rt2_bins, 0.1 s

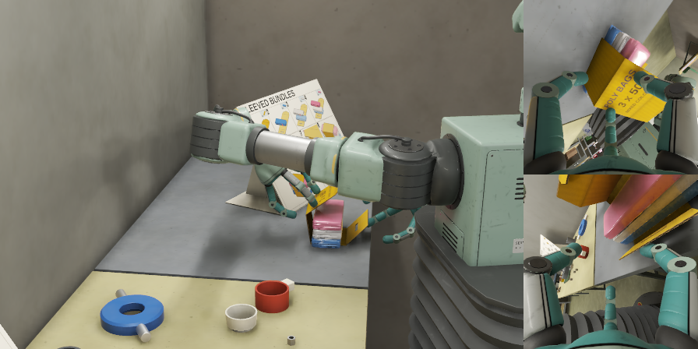R 392 165 68, -18 92 -35, 8 -35 -94, 93, tips 0 -54 147, 47 28 147, -47 27 147. L 481 307 87, -17 -66 -73, 75 -57 34, 75, tips 0 46 147, 39 -23 146, -39 -23 147. Base. Camera -1050 566 674, 94 -10 -32, -10 -99 -1

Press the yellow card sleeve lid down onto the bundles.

0 129 133 128 134 124 129 88 128 128 128 128 128 128 128 128 128 127 124 129 126 127 128 122 128 127 128 128 128 128 128 128 128 128 128 128
